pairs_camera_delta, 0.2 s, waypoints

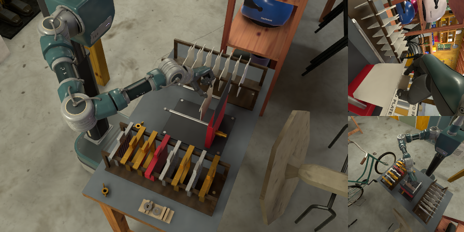R 128 -101 1260, 55 64 54, 39 -77 50, 23, tips 15 20 124, 15 72 125, 6 44 70, -10 41 63, -22 39 57. Base. Camera 2048, 0 -57 -82

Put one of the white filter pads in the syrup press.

position x=+14 y=+31 z=+31 rotation rx=+0.9 ry=-1.6 rz=+1.1 grip=-15 thumb thumb_x=+0 thumb_y=+3 thumb_z=+0 index index_x=+0 index_y=-3 index_z=-1 middle middle_x=+0 middle_y=+0 middle_z=+0 ring ring_x=+0 ring_y=+0 ring_z=+0 little little_x=+1 little_y=+0 little_z=+1 | base forward=+0 left=-1 turn_left=+0.0
